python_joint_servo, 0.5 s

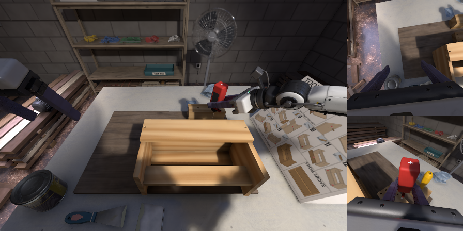R joints 109 58 -122 106 -96 17 13, 604 -176 186, 63 52 -57, 64 -76 1, 42. L joints 113 75 -83 123 -84 97 -132, 413 325 289, 34 0 -94, 0 -100 0, 112. Torso joints 316. Base. Head 0 43. Camera 153 0 531, 73 0 -68, 0 -100 0
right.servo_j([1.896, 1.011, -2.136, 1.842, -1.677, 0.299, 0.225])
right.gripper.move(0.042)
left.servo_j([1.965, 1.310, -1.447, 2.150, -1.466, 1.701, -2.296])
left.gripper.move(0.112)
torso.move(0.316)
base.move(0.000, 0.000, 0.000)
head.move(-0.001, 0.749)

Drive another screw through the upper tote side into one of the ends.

right.servo_j([1.833, 1.017, -2.095, 1.833, -1.728, 0.294, 0.242])
right.gripper.move(0.032)
left.servo_j([1.961, 1.309, -1.450, 2.150, -1.470, 1.697, -2.296])
torso.move(0.318)
head.move(0.002, 0.749)
